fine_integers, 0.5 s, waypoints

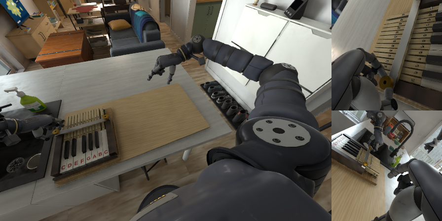R 521 -276 1130, 12 41 -90, 25 87 43, 60, tips 15 -5 124, 15 98 125, 6 44 74, -10 40 66, -21 39 59. L 612 227 988, 0 0 -100, -54 84 0, 10, tips 18 -29 106, 18 -64 108, 7 -45 63, -10 -42 56, -22 -42 51. Base. Camera 113 -41 1497, 51 -34 -79, -55 -83 0
52062,-27585,112989,4180,29794,6677,6050,1518,-496,12440,1534,9754,12519,603,4354,7433,-1007,4046,6564,-2115,3947,5898,61181,22721,98825,8856,-30132,22,1038,1774,-2916,10620,1761,-6396,10762,658,-4511,6280,-1001,-4242,5598,-2197,-4213,5081,0,0,0

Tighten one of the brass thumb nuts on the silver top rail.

53364,-19221,109439,7146,29843,4700,2757,1635,1753,10698,1643,7335,10768,651,4310,7443,-1010,4044,6567,-2083,3952,5909,61210,22684,98847,8857,-30128,16,0,1805,-3402,10398,1865,-5720,10468,661,-4429,6335,-1047,-4192,5659,-2161,-4213,5068,1,0,-1
